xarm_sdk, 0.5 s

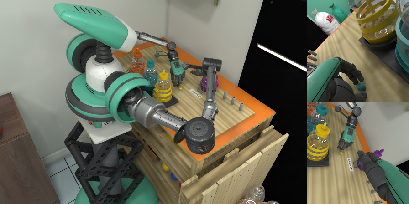R 412 -203 1097, 0 0 -100, 64 77 1, 30, tips 55 104 75, 27 143 97, 4 153 102, -17 145 98, -40 123 86. L 510 88 893, 0 0 -100, 18 98 0, 21, tips 15 -29 125, 24 -64 126, 6 -65 125, -10 -40 66, -21 -40 59. Base. Camera -330 -858 1848, 44 61 -66, 82 -57 2
right.set_servo_cartesian([412.4, -203.1, 1097.3, 179.7, 0.1, 140.3])
right.set_gripper_position(265)
right.move_thumb(55.2, 103.5, 74.9)
right.move_index(26.9, 143.3, 96.6)
right.move_middle(4.3, 153.5, 102.0)
right.move_ring(-17.4, 144.8, 97.6)
right.move_little(-40.0, 122.8, 85.6)
left.set_servo_cartesian([510.0, 88.4, 893.1, -179.9, -0.1, 169.6])
left.set_gripper_position(186)
left.move_thumb(15.4, -28.7, 124.6)
left.move_index(24.2, -64.2, 125.9)
left.move_middle(6.4, -65.1, 125.4)
left.move_ring(-9.8, -40.1, 65.8)
left.move_little(-21.1, -39.6, 59.2)
base.move(0.0, 0.0, 0.0)

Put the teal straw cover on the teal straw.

right.set_servo_cartesian([412.3, -203.2, 1097.2, 179.7, 0.1, 140.3])
right.move_thumb(55.6, 103.6, 74.7)
right.move_index(27.1, 143.0, 96.8)
right.move_ring(-17.8, 145.0, 97.2)
right.move_little(-39.9, 122.9, 85.7)
left.set_servo_cartesian([510.4, 88.6, 889.4, -179.9, -0.1, 169.6])
left.set_gripper_position(0)
left.move_thumb(14.5, -35.1, 124.7)
left.move_index(23.3, -53.3, 126.0)
left.move_middle(6.4, -54.5, 125.6)
left.move_ring(-9.9, -40.1, 65.5)
left.move_little(-20.8, -39.5, 59.2)
base.move(0.1, 0.0, 0.0)
